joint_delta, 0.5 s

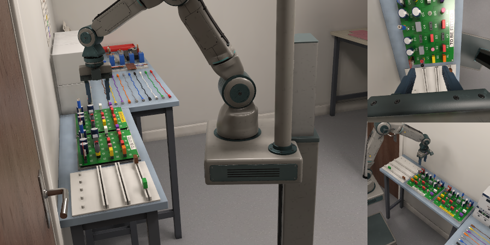R joints -8 22 -18 100 8 59 60, 553 -51 241, 1 0 -100, -95 -31 0, 54. Torso joints 574. Base. Camera 104 1454 725, 9 -93 -36, -100 -7 -6

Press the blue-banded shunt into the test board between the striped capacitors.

done
